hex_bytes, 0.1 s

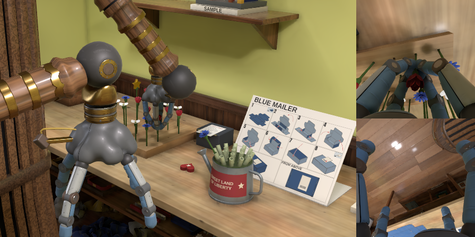R -138 489 856, 0 100 0, 49 0 87, 195, tips 0 -110 179, 109 0 179, 0 109 179, -109 0 179. L -68 710 1896, 0 100 -2, -15 -2 -99, 1, tips 0 10 179, 10 0 179, 0 -10 179, -10 0 179. Camera 816, 1 34 94, 100 -2 0

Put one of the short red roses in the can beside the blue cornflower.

8008008008008008000008008008008008008008008008008008008007FB801785800800800FFF800800800800800800800800800800800800
